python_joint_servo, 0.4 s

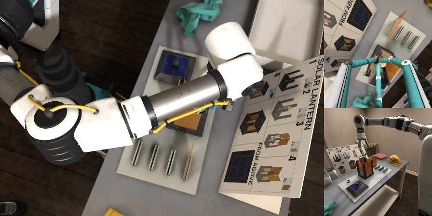R joints 115 23 -102 71 -71 92 40, 616 -46 205, -2 0 -100, -99 -12 2, 10, tips 0 -13 199, 10 6 198, -8 6 199. Torso joints 275. Camera 644 -430 1027, -15 36 -92, 91 40 1
arm.servo_j([2.007, 0.409, -1.783, 1.247, -1.248, 1.609, 0.694])
arm.gripper.move(0.010)
arm.move_thumb(0.000, -0.013, 0.199)
arm.move_index(0.010, 0.006, 0.198)
arm.move_middle(-0.008, 0.006, 0.199)
torso.move(0.275)

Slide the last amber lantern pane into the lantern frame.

arm.servo_j([2.038, 0.624, -1.828, 1.320, -1.281, 1.614, 0.532])
arm.gripper.move(0.029)
arm.move_thumb(0.000, -0.021, 0.199)
arm.move_index(0.019, 0.011, 0.199)
arm.move_middle(-0.018, 0.011, 0.199)
